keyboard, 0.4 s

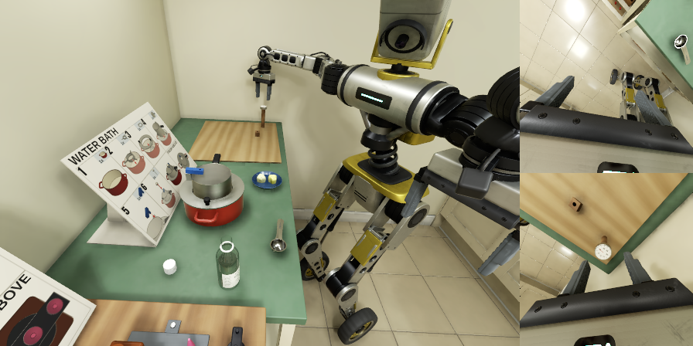R 29 349 1282, 0 100 0, -77 0 64, 62. L 293 269 253, 0 100 0, -42 0 91, 110. Base. Camera 530, 2 55 84, 100 -3 0

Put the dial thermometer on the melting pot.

R> d1 f5 s1
